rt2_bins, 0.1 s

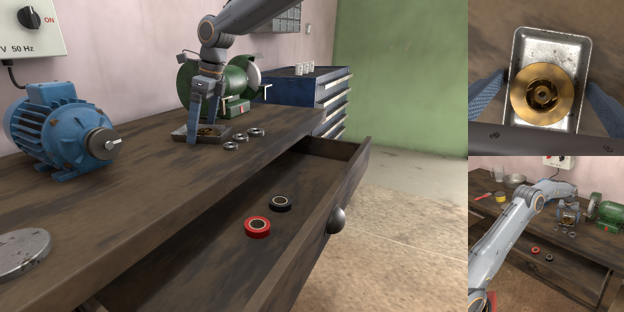R 611 644 180, 11 23 -97, 90 -44 -1, 128. Camera -143 657 409, 91 -13 -39, -16 -99 -5

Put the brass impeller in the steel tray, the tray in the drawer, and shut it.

0 128 128 127 128 128 128 70
